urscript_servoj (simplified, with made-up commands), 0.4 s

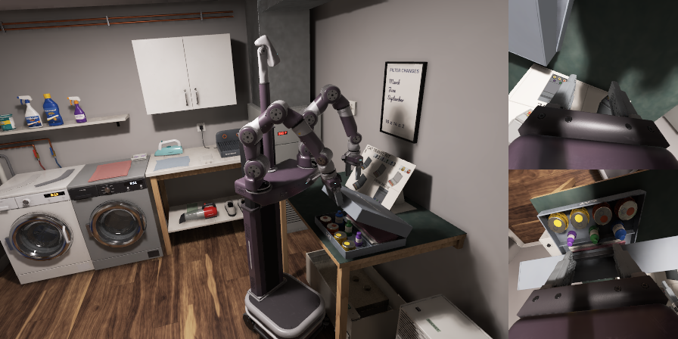R joints -31 -6 48 102 19 25 -48, 350 23 1074, 13 24 -96, -88 47 0, 70. L joints 47 -1 34 125 0 21 30, 228 371 1041, 0 1 -100, -97 23 0, 61. Torso joints 807. Base. Camera 1039 -1022 1724, -72 60 -37, 66 75 -8
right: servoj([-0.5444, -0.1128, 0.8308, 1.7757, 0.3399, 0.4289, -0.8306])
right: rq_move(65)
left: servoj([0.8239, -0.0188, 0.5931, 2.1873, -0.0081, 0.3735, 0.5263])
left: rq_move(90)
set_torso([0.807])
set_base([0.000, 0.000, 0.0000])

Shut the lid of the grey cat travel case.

right: servoj([-0.4753, -0.0906, 1.1062, 1.7239, 0.6102, 0.2504, -1.1856])
right: rq_move(94)
left: servoj([0.8233, 0.0013, 0.5526, 2.2106, -0.0093, 0.3701, 0.5280])
left: rq_move(92)
set_torso([0.805])
